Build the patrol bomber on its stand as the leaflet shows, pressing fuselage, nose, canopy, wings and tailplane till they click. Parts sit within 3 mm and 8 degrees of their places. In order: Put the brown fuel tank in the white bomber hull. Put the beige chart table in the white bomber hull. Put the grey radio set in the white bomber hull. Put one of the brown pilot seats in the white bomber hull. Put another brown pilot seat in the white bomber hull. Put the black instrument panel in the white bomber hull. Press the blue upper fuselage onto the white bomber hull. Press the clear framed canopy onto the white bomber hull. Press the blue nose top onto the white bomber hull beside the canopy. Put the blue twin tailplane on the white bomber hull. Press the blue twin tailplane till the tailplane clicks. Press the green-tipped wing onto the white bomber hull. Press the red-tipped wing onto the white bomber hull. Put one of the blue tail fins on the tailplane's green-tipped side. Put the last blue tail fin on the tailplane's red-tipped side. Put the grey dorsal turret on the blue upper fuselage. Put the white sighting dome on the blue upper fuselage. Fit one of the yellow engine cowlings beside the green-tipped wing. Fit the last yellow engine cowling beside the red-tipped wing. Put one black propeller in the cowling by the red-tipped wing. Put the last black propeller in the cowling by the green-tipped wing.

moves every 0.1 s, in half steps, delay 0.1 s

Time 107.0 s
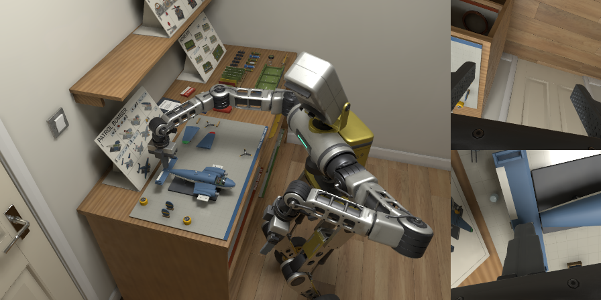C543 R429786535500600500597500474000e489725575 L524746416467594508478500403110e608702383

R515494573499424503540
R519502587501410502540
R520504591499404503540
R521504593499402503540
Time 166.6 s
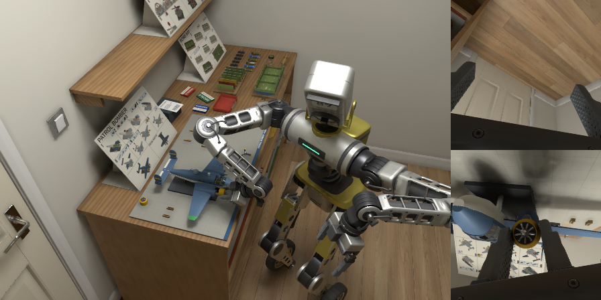C543 R490791499430557543472533410031e476720513 L566746397466594494518500402110e656702400

R501522504e516502475
R493506503500500500500e507486491
Re506482493
R496500501
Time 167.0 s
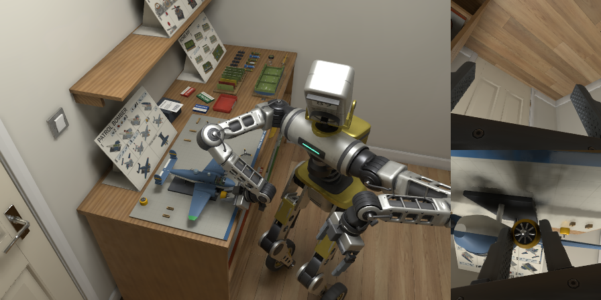C543 R490795500428554543472534410031e481721505 L566746397466594494518500402110e656702400

hold
hold
hold
R496500501e503490497
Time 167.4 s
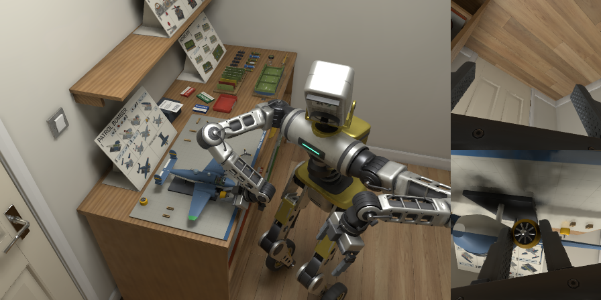C543 R490795500428554543472534410031e481720505 L566746397466594494518500402110e656703400

R493500503e506480493
R490500502e508480493
R492500501e505486496
R493498503502502499500e504492499
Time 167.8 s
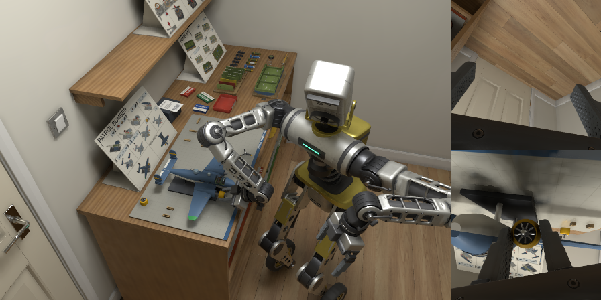C543 R488795500428554543472534410031e482717504 L566746397466594494518500402110e656702400

R493498503e501496502
R492500501500500500500
R488500502
R484500504
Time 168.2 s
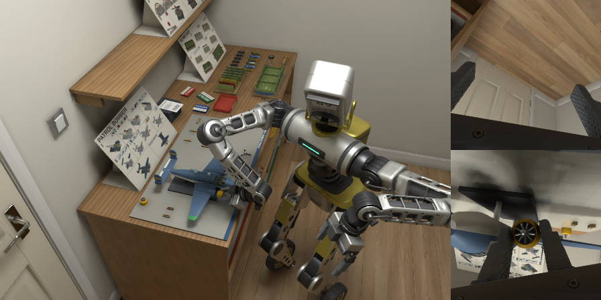C543 R486795501428554544472535411031e482716504 L566746397466594494518500402110e656702400

R485500506
R489500504
hold
hold
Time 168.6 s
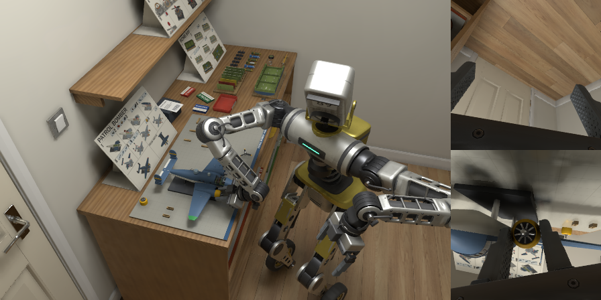C543 R484795502428555543472534410031e481715506 L566746397466594494518500402110e656702400

hold
R500500500500500500500
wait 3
R498502501500500500510
hold
hold
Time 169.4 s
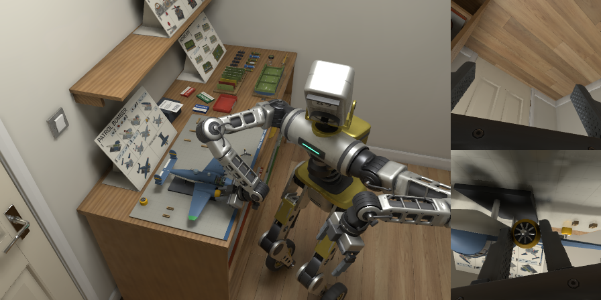C543 R484795502428554543472534410040e481715506 L566746397466594494518500402110e656702400

hold
hold
hold
R514498497501500502500
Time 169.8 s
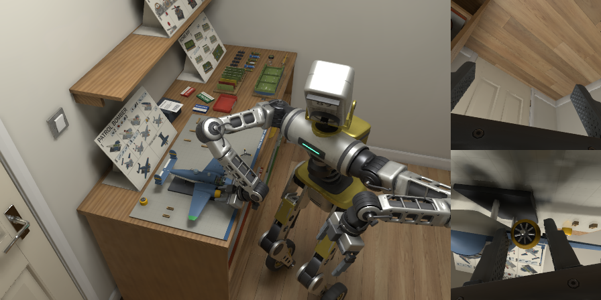C543 R484795502428555543472534410041e481715506 L566746397466594494518500402110e656702400

R523496493
R517490494
R506480498
R500468500
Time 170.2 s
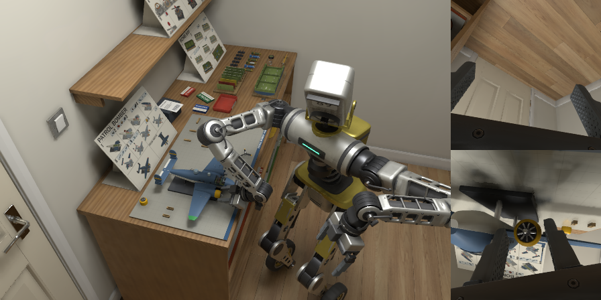C543 R487794501428554544472534411041e482715504 L566746397466594494518500402110e656702400

R498460501499502498500
R492458501496516495500
R482460505493532488507
R470478505486558480500
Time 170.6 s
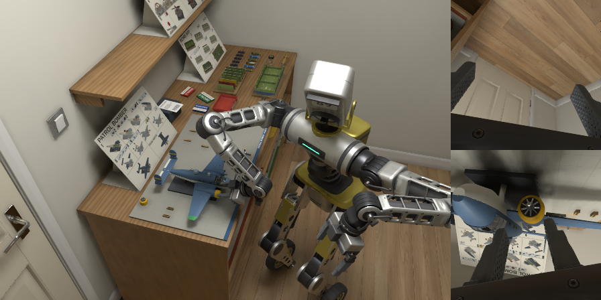C543 R487786501431556546468534411041e481709508 L566746397466594494518500402110e656702400

R461498504477578474500
R458508501471588475500
R458508497466590479500
R457508493462590485500
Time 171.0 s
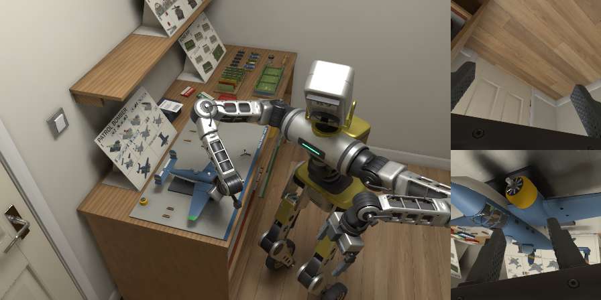C543 R479784502472573562431530434048e474708526 L566746397466594494518500402110e656702400

R453510490460588492500
R450512487461588498500e494514573
R447512484460590503500e498514572
R442512484461590511500e502512572
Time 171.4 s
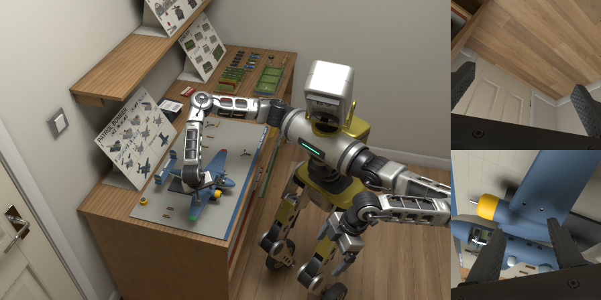C543 R470786500512588545406525476048e471712544 L566746397466594494518500402110e656703400

R438514483463588516500
R435514482466588522500
R432512485470590527500
R429510489474590532500
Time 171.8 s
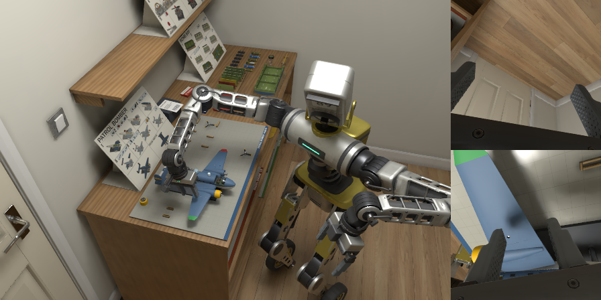C543 R456789496519598501411517543048e472715559 L566746397466594494518500402110e656703400

R427510489479588534500
R426508492485588538500
R426510498490590540500e498510501
R426510503496590540500e490516474
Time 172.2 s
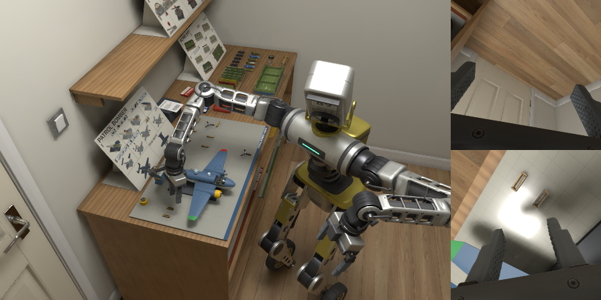C543 R440791494487598482454510588048e474716567 L566746397466594494518500402110e656702400

R426512507503592540500e484516446
R428512508511592541500e481508413
R433512509515590539500
R438510511520584535500
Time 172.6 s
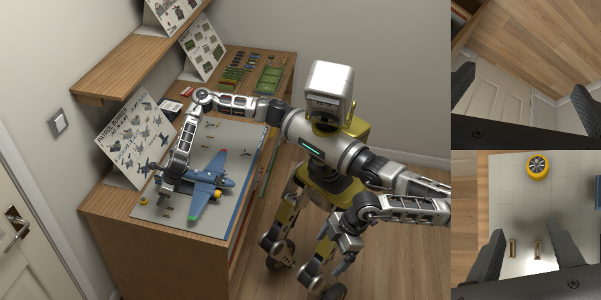C543 R424794495453588504518504598048e471719556 L566746397466594494518500402110e656703400

R447510514523578527500
R463508510521562520500
R478506504516542513500
R491504504509522507500
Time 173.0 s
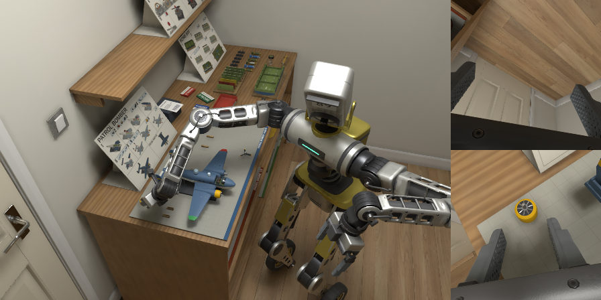C543 R412796497450574545567501574048e471725531 L566746397466594494518500402110e656703400

hold
R500500500500502500500
R500500500
hold
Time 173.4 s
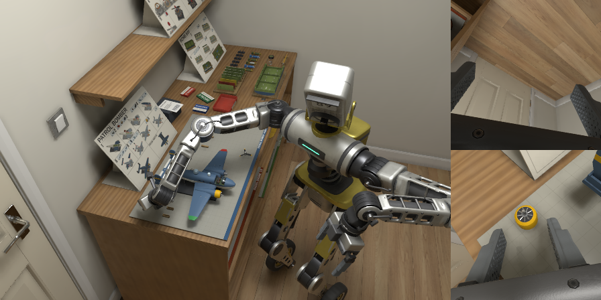C543 R411797498452571552574500567048e472728525 L566746397466594494518500402110e656703400

hold
R492510507
R484522515
R481532522
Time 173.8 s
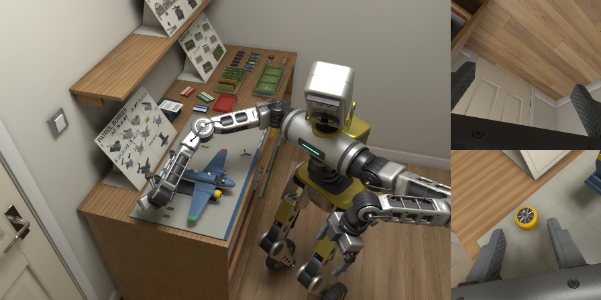C543 R410798499453571552574500567048e472729525 L566746397466594494518500402110e656703400

R477532524
R481530522
R485524517
R490514508
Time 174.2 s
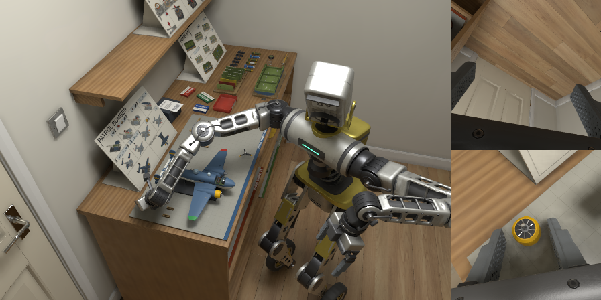C543 R406805504453571552574500567048e472733525 L566746397466594494518500402110e656703400

hold
hold
hold
R500500500500500500460
R500500500500500500460
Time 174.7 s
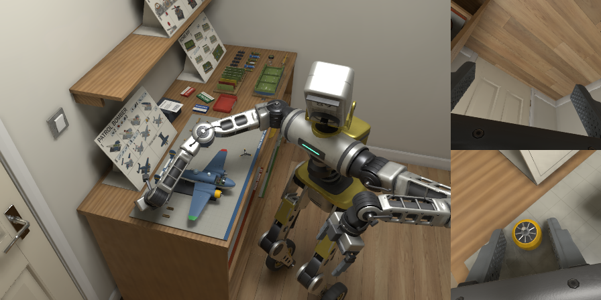C543 R405806504453571552574500567048e473735525 L566746397466594494518500402110e656703400

R500500500500500500468
hold
R500498500
R506484498499492498500
R512468493496484495500
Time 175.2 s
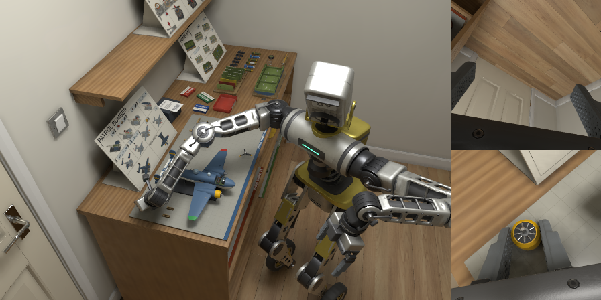C543 R405806504453571552574500567031e473735525 L566746397466594494518500402110e656703400

R525460488492468490500
R538462481490452485500
R548462475488438481500e496444594
R562456467488424475500e504448599
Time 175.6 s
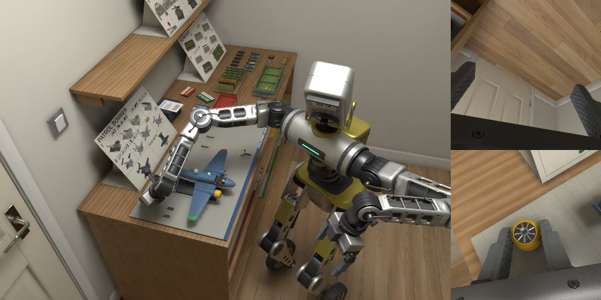C543 R410798501447577537556500583031e470725539 L566746397466594494518500402110e656703400

R576454464490414469500
R583454466496410467500
R584452468502408465500
R584450468508408465500
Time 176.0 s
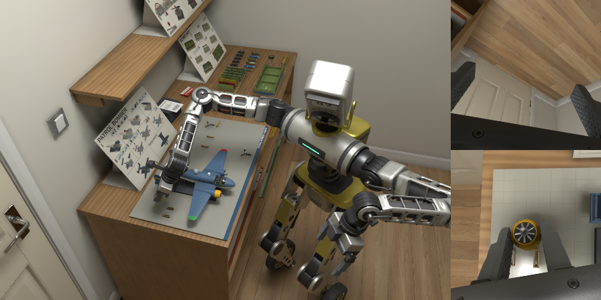C543 R425788494453588500499500600031e472716559 L566746397466594494518500402110e656702400

R585452471513408467500
R587454475519408471500e502478495
R584458478522408474500e498478477
R578462480524414478500e495478465
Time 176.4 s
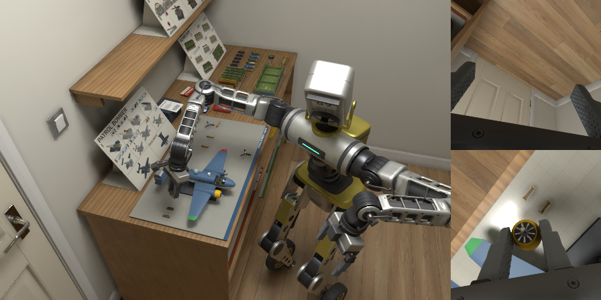C543 R444778488482597486436499577031e474713564 L566746397466594494518500402110e656702400

R569468484523424482500e495478459
R551476489519442488500
R532484494513462495500
R514492497507482497500
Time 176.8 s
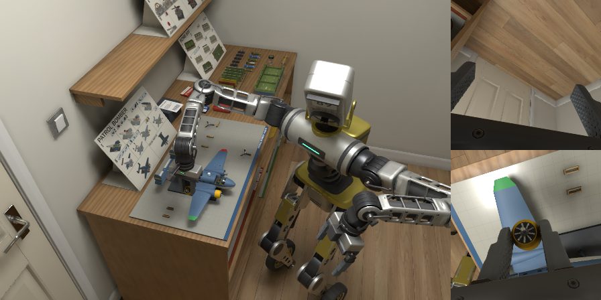C543 R458771485499600497405500531031e473708557 L566746397466594494518500402110e656702400

R504498499
hold
hold
B500500499
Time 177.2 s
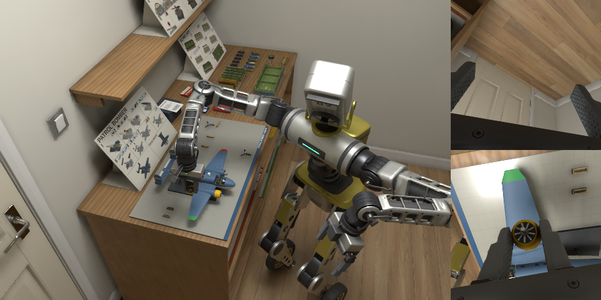C543 R460770485500600500403500523031e473708555 L566746397466594494518500402110e656702400

B500500492
B500500480
R499500503 L498500501 B500500466
B500500454
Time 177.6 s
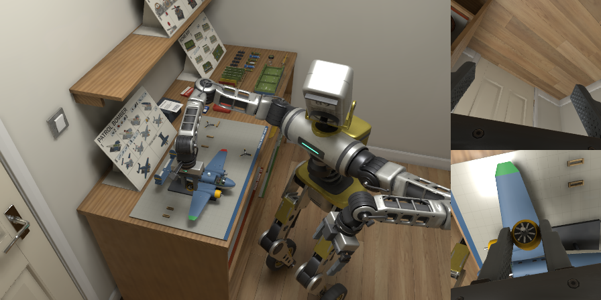C543 R459770490500600500404500527031e474708558 L562746398466594495514500401110e653702398

B500500445
L498500501 B500500437
R501500502 B500500430
B500500425
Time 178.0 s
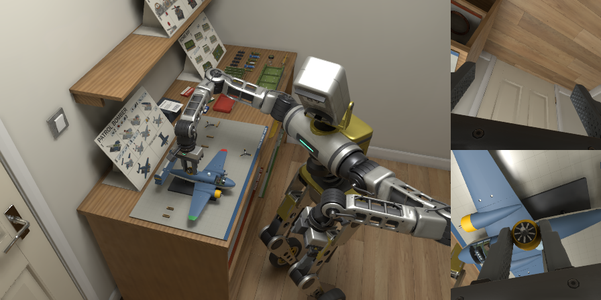C543 R458770513500600500410500543031e484708577 L542746405466594501496500400110e635702390

B500500424
B500500425
B500500427
B500500432
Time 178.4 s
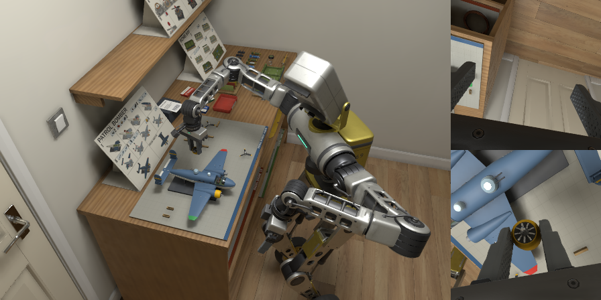C543 R462770544500600500422500563031e502708599 L520746419467594509474500403110e606702383

B500500439
B500500448
R499500498 B500500458
B500500470
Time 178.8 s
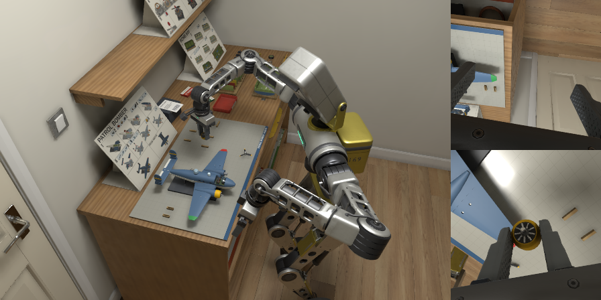C543 R470770565500600500434500576031e520708614 L505746432469594515457500410110e582702382

R499500498 L501500497 B500500483
R499500496 L503500497
hold
L500500500
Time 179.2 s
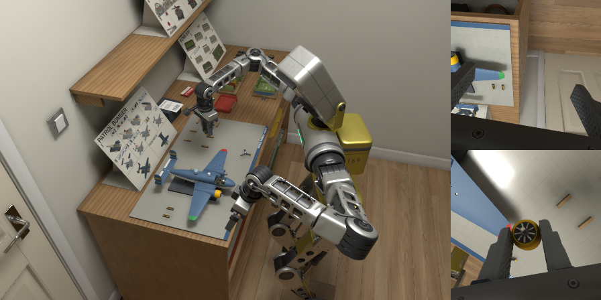C543 R473770570500600500438500578031e526708618 L502746436470594516453500412110e575702383

hold
hold
hold
R509504490503486497500
R520508479508468493500
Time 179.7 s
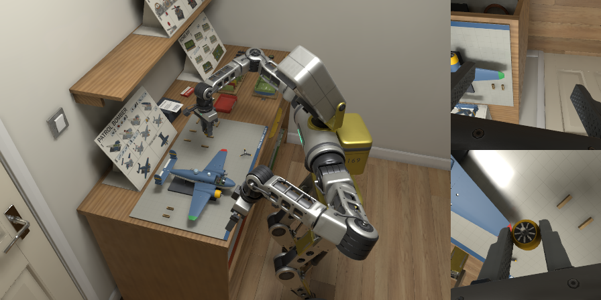C543 R473770570500600500438500578031e526708618 L502746436470594516453500412110e575702383

R531512464516446487500
R538514455522428485500
R544518449527418485500
R546522446530414488500e458482437
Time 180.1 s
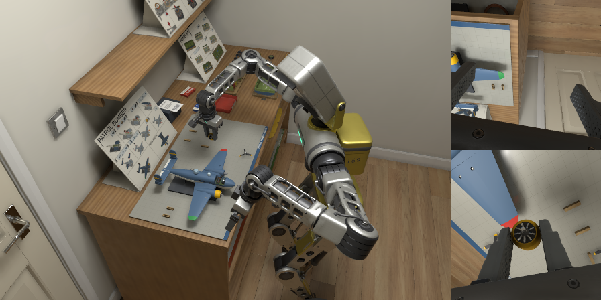C543 R479773563506599512413499550031e520707611 L502746436470594516453500412110e575702383

R543524445532410494500
R539524444532410500500
R538526443532412505500
R537526441530412510500
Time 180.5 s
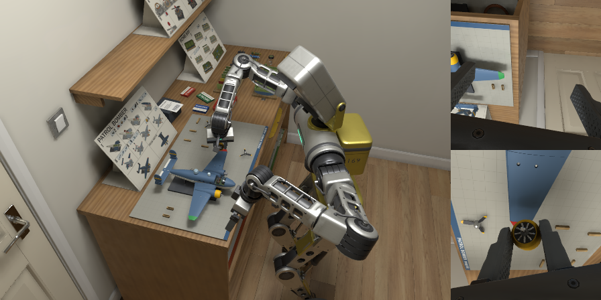C543 R488778551494593537401499485031e511704596 L502746436470594516453500412110e575702383

R534524438528410517500
R532524434525410520500e479492401
R533528431519414523500
R530532435516422524500
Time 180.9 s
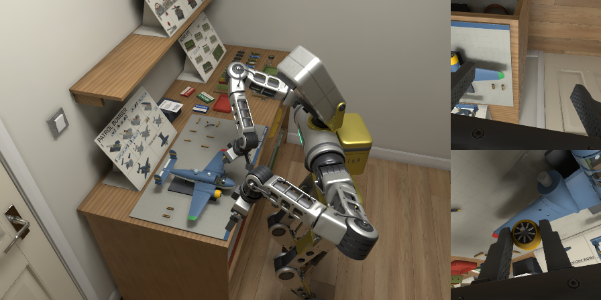C543 R495783538456581540433500426031e505702576 L502746436470594516453500412110e575702383

R521540455508446516500
R510546477503472507500
R503542492
R499532498
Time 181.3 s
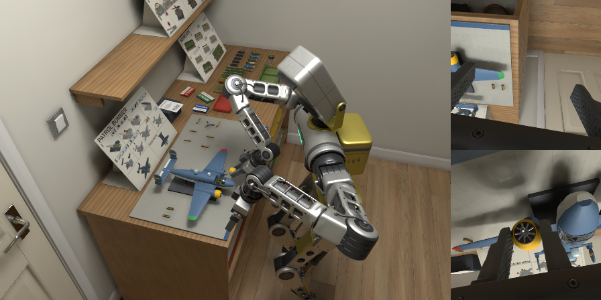C543 R500792528433571522469500405031e503707560 L502746436470594516453500412110e575702383

R496516501
R493504503
R493500503
R494500502
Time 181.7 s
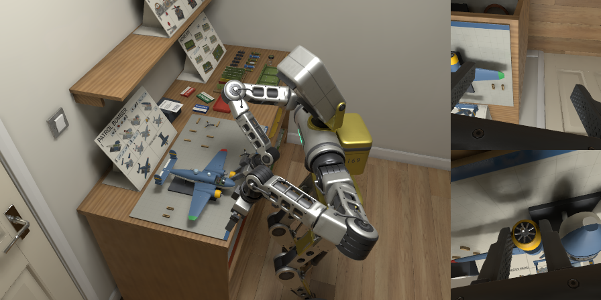C543 R500796527433571521470500405031e502710559 L502746436470594516453500412110e575702383

hold
R500498500501500502500
hold
R500500500
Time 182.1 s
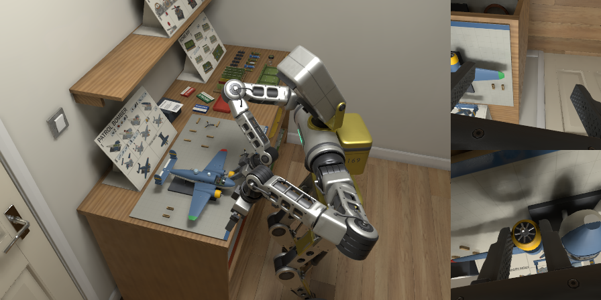C543 R499796528433571522470500405031e502710559 L502746436470594516453500412110e575702383

hold
R494500502
R491498504
R491498504
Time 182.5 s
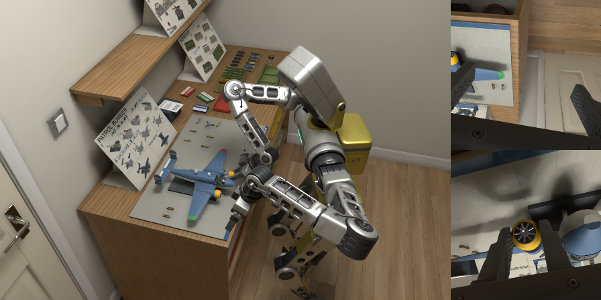C543 R498796528433571522470500405031e502710560 L502746436470594516453500412110e575702383

R493500503
R493500503
R493500503
R492500501
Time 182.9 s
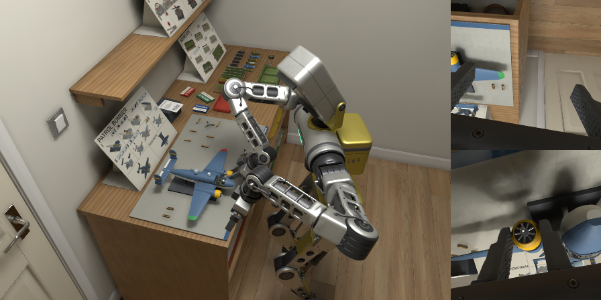C543 R497796529433571522470500405031e502709561 L502746436470594516453500412110e575702383

R488500502
R485498506
R485498506
R489500504
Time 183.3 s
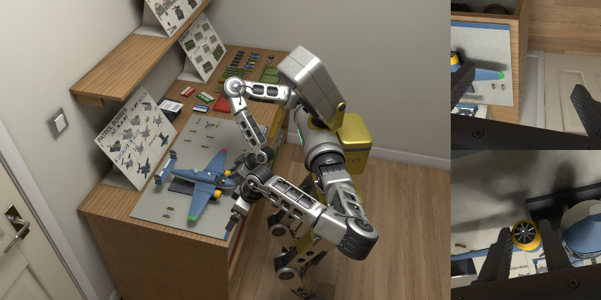C543 R494796529433571522470500405031e502708563 L502746436470594516453500412110e575702383

hold
hold
hold
R500500500500500500500
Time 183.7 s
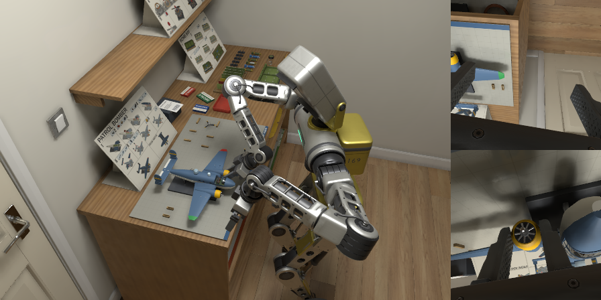C543 R493796530433571521470500405031e503708564 L502746436470594516453500412110e575702382

hold
hold
hold
R498500501500500500510
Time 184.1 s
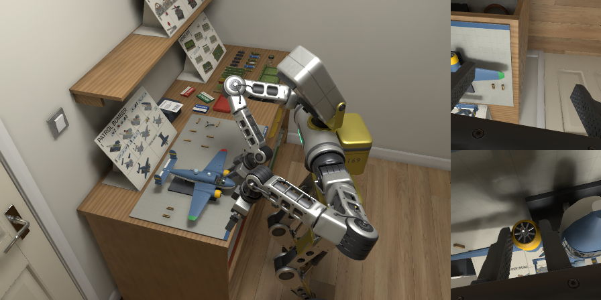C543 R493796530433571521470500405031e503708564 L502746436470594516453500412110e575702383

hold
hold
hold
hold
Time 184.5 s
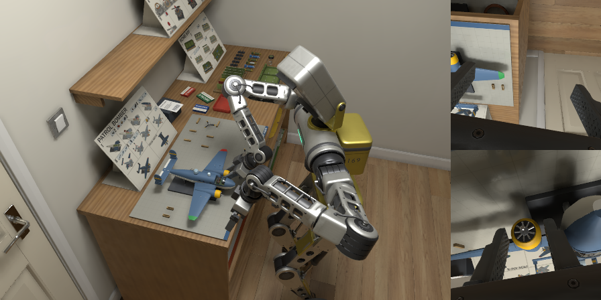C543 R493796530433571521470500405041e503708564 L502746436470594516453500412110e575702383

hold
R513500495
R524498491
R519488493
R506476498
